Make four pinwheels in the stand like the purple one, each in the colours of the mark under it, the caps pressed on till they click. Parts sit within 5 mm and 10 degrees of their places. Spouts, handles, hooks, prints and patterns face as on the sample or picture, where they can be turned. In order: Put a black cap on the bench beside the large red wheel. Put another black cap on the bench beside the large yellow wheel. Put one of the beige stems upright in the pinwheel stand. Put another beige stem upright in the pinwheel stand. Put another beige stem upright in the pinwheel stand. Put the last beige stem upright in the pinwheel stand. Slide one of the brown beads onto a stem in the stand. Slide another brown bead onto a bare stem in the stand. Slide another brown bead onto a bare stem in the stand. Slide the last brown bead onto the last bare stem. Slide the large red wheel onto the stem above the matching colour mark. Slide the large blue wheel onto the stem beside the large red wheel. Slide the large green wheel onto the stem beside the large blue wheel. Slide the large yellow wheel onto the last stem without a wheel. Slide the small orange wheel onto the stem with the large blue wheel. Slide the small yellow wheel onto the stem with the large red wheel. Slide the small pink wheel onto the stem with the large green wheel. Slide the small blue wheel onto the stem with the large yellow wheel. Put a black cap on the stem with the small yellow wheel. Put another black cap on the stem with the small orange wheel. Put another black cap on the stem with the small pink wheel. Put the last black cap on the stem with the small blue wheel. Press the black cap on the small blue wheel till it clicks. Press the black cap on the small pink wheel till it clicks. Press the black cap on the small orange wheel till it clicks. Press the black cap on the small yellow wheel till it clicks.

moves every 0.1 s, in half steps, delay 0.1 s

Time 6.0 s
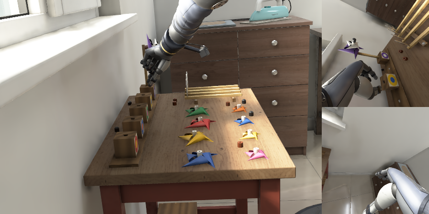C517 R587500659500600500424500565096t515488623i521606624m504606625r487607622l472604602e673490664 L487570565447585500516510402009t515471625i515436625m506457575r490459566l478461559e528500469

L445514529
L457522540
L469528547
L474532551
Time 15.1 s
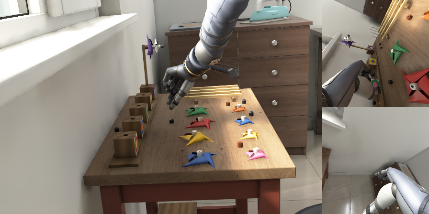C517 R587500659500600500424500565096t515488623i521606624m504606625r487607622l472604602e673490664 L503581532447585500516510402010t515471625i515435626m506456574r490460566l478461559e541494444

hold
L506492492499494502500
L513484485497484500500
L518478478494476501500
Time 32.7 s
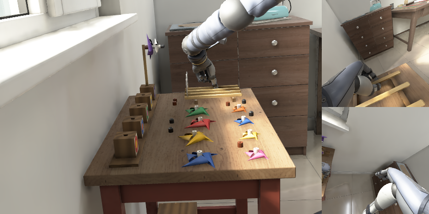C517 R596492651500600500424500565096t515488623i521606624m504606625r487607622l472604602e682483656 L546591611532595498493501400000t515464625i516443626m507456574r490460566l479461560e551518518

L500502500t501491496i501509496m500500497r500500497l501500497
Lt501490496i502510496
Lt501489497i502510497m500500497r500500497
Lm500500497r500500497l501500497
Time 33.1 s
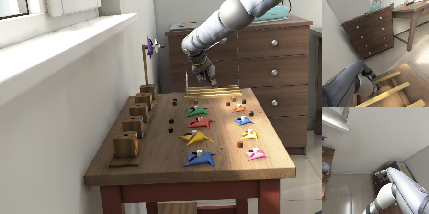C517 R596492651500600500424500565096t515488623i521606624m504606625r487607622l472604602e682483656 L546592611532595498493501400000t515463624i516444625m507456572r491460564l479461557e551518519

Lm500500497
Lm500500497r500500497
L500484497500500503500t501491497i501509497m500500497r499500497l500500498e485486487
L501456493501500511500t501492497i501508497m500500497l500500498
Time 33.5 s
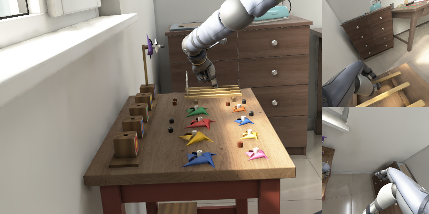C517 R596492651500600500424500565096t515488623i521606624m504606625r487607622l472604602e682483656 L546591611532595498493501400000t515463625i517443626m507456568r491460560l480461554e551518519

L502434476502500520500m500500497r500499498l500499498
L504426451502500525500m500500497l500499499
L502426432503500528500t501493498i501507498
L504430420503500531500r499498499l500499500
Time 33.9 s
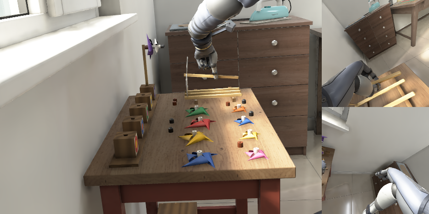C517 R596492651500600500424500565096t515488623i521606624m504606625r487607622l472604602e682483656 L545577603516599500493501400000t515463624i516444625m507456564r491459558l479460552e541510506

L504434413503500534500
L503438409503500534500m500500501l500499500
L500442406502500533500
L498448405502500533500
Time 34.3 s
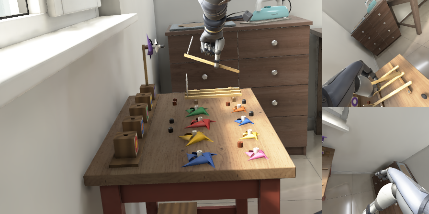C517 R596492651500600500424500565096t515488623i521606624m504606625r487607622l472604602e682483656 L544563584490599503493502400000t515463624i516443626m507456564r490458557l479459552e535499484

L495454402503502534500
L489460400502502535500
L485464399502500535500
L480472398503498534500
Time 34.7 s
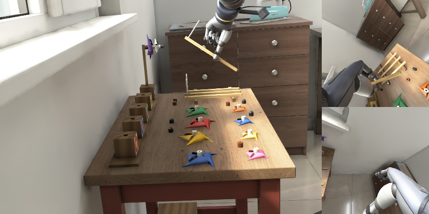C517 R596492651500600500424500565096t515488623i521606624m504606625r487607622l472604602e682483656 L541553562464593506492503400000t515463624i516443626m507456565r490458557l478459552e537493462

L473480397503500534500
L469488396502500535500
L465494398502500535500
L459500402502500533500
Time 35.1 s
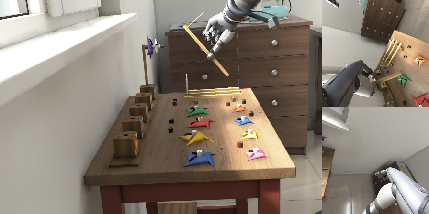C517 R596492651500600500424500565096t515488623i521606624m504606625r487607622l472604602e682483656 L534548540441580508492504400000t515463624i516443626m507456565r490458557l478459552e548484439

L454506402502500533500
L447510404502498533500
L439512411503500531500
L431514420503500531500
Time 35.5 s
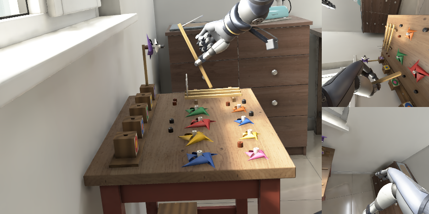C517 R596492651500600500424500565096t515488623i521606624m504606625r487607622l472604602e682483656 L522549518424564509491504400000t515463624i516443626m507456565r490458557l478459552e559472426

L421516432503500531500
L409514451503500528500
L400514470502500525500
L395516489502500520500
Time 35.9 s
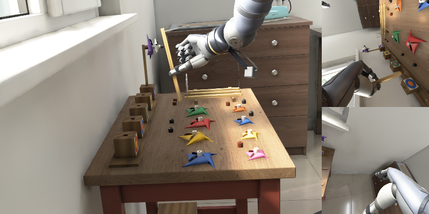C517 R596492651500600500424500565096t515488623i521606624m504606625r487607622l472604602e682483656 L506551506413548510490504401000t515463624i516443626m507456565r490458557l478459552e562470424

L395516502502500517500
L401516507501500514500
L420518506501500511500
L455524504e473526530
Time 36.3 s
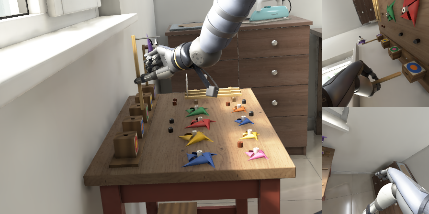C517 R596492651500600500424500565096t515488623i521606624m504606625r487607622l472604602e682483656 L481555505407535511489504401000t515463624i516443626m507456565r490458557l478459552e555479430

L483522502500500503500
L496510502
hold
hold
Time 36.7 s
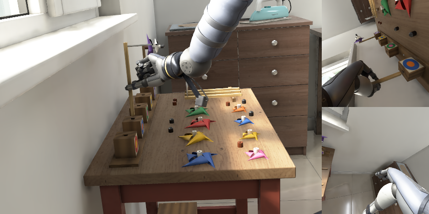C517 R596492651500600500424500565096t515488623i521606624m504606625r487607622l472604602e682483656 L477559505406533511489504401000t515463624i516443626m507456565r490458557l478459552e551483434

hold
L500504500502500501500
L497508500504500501500
L497508500506500499500
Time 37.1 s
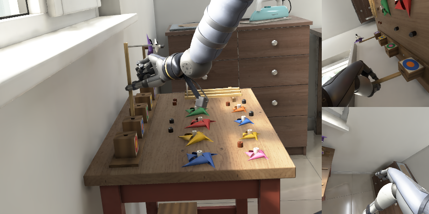C517 R596492651500600500424500565096t515488623i521606624m504606625r487607622l472604602e682483656 L477560506406532512489505401000t515463624i516443626m507456565r490458557l478459552e551483434

L499508502
L500512500
L500518500t502493498r500500501
L500518500
